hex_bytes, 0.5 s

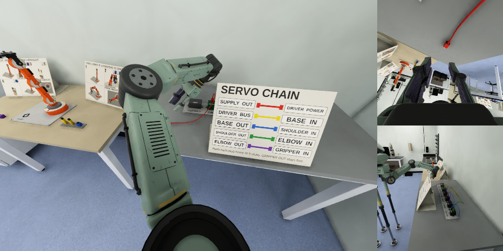R -67 382 545, -67 73 -12, 39 21 -90, 40. Base. Camera 501, 0 70 72, 100 0 0

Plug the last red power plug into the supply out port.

8D39099C28C048E75FAAF800800800
